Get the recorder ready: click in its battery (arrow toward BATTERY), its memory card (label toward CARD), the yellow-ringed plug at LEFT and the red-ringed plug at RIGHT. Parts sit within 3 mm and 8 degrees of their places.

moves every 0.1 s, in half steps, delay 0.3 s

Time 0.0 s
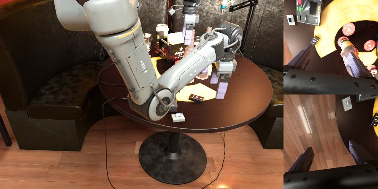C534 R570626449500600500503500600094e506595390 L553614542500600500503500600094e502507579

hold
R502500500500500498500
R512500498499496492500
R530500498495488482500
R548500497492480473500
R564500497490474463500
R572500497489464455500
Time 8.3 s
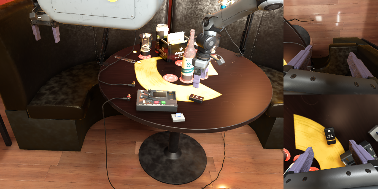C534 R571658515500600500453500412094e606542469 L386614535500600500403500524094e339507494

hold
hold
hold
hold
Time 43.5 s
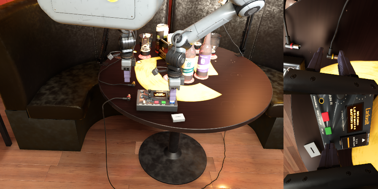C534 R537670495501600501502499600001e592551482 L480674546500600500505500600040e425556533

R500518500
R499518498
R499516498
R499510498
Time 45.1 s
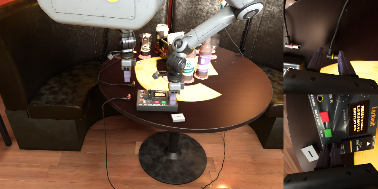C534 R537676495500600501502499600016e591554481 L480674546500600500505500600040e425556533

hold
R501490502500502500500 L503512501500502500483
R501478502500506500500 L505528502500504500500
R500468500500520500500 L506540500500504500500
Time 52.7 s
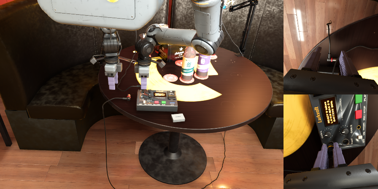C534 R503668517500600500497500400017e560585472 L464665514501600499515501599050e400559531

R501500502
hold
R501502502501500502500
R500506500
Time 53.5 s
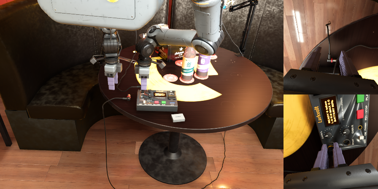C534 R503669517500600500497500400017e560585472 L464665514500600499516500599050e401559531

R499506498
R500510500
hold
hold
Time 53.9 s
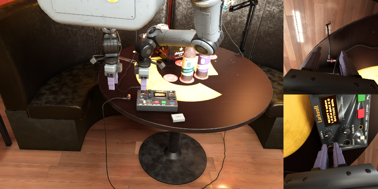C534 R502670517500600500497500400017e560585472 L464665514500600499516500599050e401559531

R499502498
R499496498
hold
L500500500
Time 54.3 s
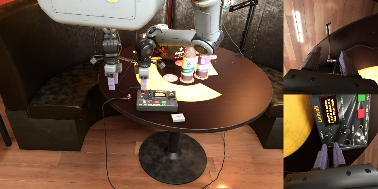C534 R502670517500600500497500400017e560585472 L464665514500600499516500599050e401559531

R501502502
hold
R500502500
R499504498
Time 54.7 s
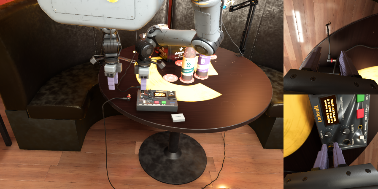C534 R502669517500600500497500400017e560585472 L464665514500600499516500599050e401559531

R501506497
R501510497
hold
hold
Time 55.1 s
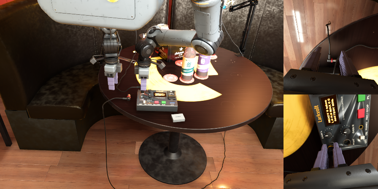C534 R502670517500600501497501400017e560585472 L464665514500600499516500599050e401559531

hold
hold
hold
R501506497
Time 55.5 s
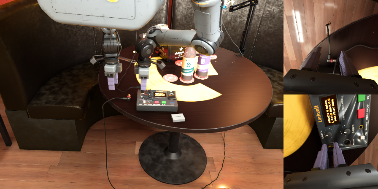C534 R502670517499600501497501400017e560585472 L464665514500600499516500599050e401559531

R501506496
R499506498
hold
R502506499
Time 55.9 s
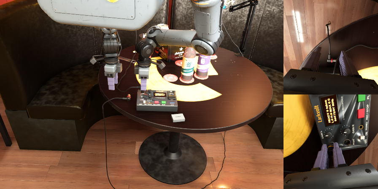C534 R502670517499600501497501400017e560585472 L464665514500600499516500599050e401559531

hold
hold
R504504499
R505504496
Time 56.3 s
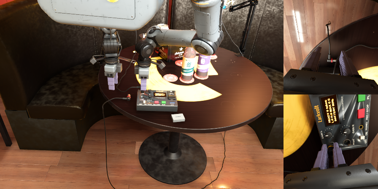C534 R502670517499600500497500400017e560585472 L464665514500600499516500599050e401559531

R502506495
hold
R500506494
R498506494
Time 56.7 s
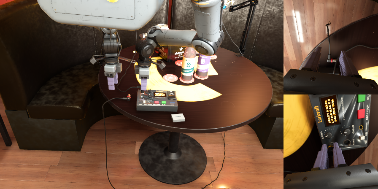C534 R503670517499600501497501400017e561585472 L464665514500600499516500599050e401559531

R496508493
hold
R494506496
R493506498
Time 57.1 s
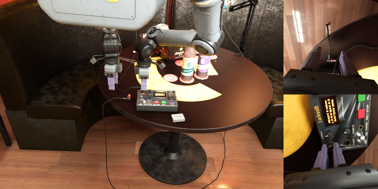C534 R502670517500600501497501400017e560585471 L464665514500600499516500599050e401559531

R497504499498500501500
R499502498
R499504498500500500500
hold
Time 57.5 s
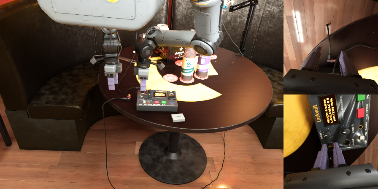C534 R502670517500600500497500400017e560585472 L464665514500600499516501599050e401559531

R501506497
hold
R501508497
R501508497499500498500
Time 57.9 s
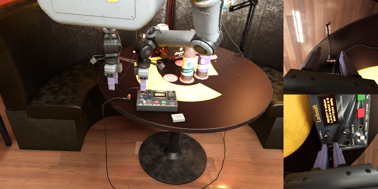C534 R502670517500600500497500400017e559585472 L464665514500600499516500599050e401559531

R501508497
hold
hold
hold
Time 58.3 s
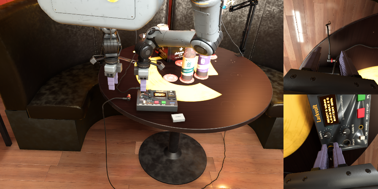C534 R502671517500600500497500400017e559585472 L464665514500600499516500599050e401559531

R501506497
R501506496
hold
R500506500
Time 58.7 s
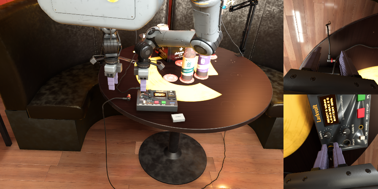C534 R502671517501600500497500400017e559585472 L464665514500600499516500599050e401559531

hold
R502506499
R504506499
hold
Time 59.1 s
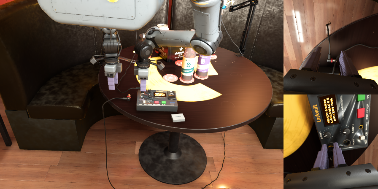C534 R502671517501600500497500400017e559585472 L464665514500600499516500599050e401559531

R503504497
R505504496
R504506494
R502506495
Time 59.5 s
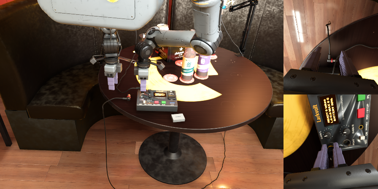C534 R502671517500600500497500400017e559585472 L464665514500600499516500599050e401559531

hold
R500508494
hold
R498506494
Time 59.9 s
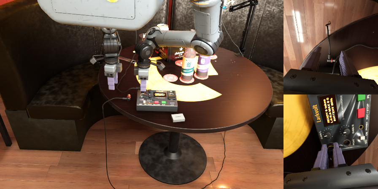C534 R502671517500600501497501400017e560585471 L464665514500600500516500599050e401559531

R496506495
R497506497
R497508499
R496506499
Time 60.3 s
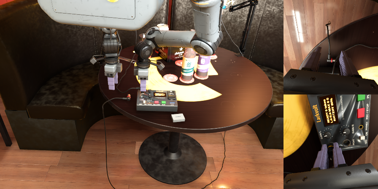C534 R502671517501600501497501400017e559585472 L464665514500600500516500599050e401559531

R496506499
R497504499
R499504498
hold
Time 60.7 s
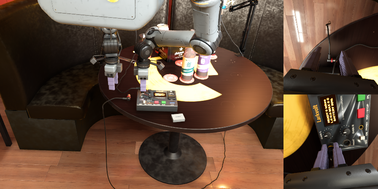C534 R502671517501600500497500400017e559585472 L464665514500600499516500599050e401559531

R499506498
hold
R500508500
R501506502
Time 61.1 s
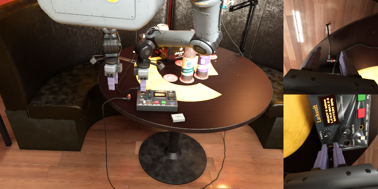C534 R502671517501600500497500400017e559585472 L464665514500600499516500599050e401559531

hold
R499504498
hold
hold
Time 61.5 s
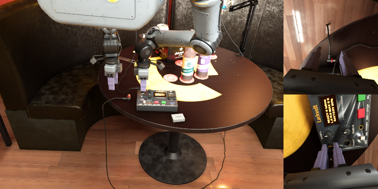C534 R502671517501600500497500400017e559585472 L464665514500600499516500599050e401559531

R501506497
hold
R502508499
R503506501
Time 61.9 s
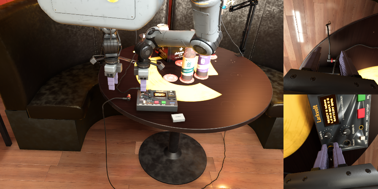C534 R502671517501600500497500400017e559585472 L464665514500600499516500599050e401559531

R504506499
R506506498
hold
R507506496
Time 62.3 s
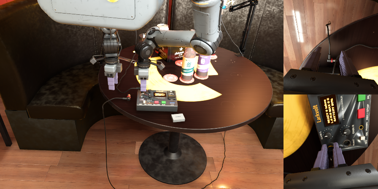C534 R502671517500600500497500400017e559585472 L464665514500600499516500599050e401559531

hold
R506506494
R506506492
hold
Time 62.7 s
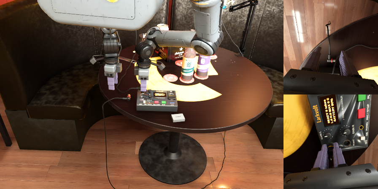C534 R502671517500600500497500400017e560585472 L464665514500600499516500599050e401559531

R505508490
R502508489
R501508489
R500508487
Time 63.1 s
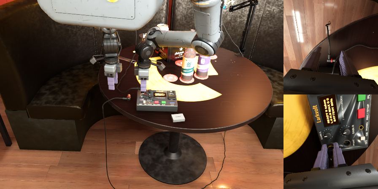C534 R502671517500600501496501400017e560585471 L464665515500600500516500599050e401559531

R498508488
R494508489
R494508494
R494508496
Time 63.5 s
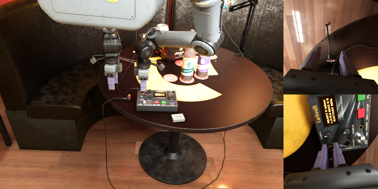C534 R502671516501600502496502400017e560585471 L464665515500600500516500599050e401559531

R492508496
R490506497
R490506501
hold
